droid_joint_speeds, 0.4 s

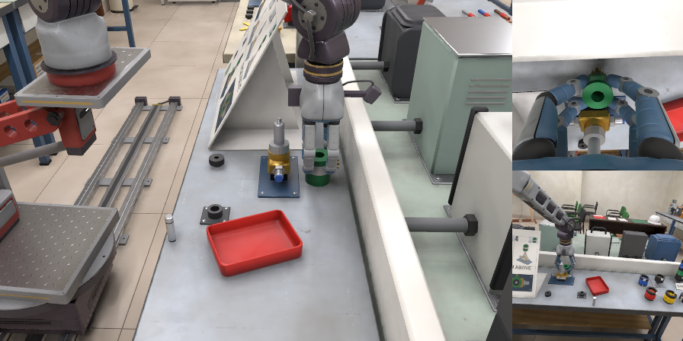R joints 30 49 80 0 51 56, 874 -331 41, 0 0 -100, 7 -100 0, 24, tips 19 -20 147, 18 20 146, -18 19 146, -18 -19 146. Torso joints 370. Base. Camera 866 -1019 463, -12 83 -54, 99 13 -2

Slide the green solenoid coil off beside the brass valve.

[0.00, 0.00, 0.00, 0.00, 0.00, 0.00, 0.70, -0.002, -0.031, 0.003, 0.000, 0.033, 0.003, 0.000, 0.033, 0.003, 0.000, -0.033, 0.003, 0.000, 0.000, 0.000, 0.000]
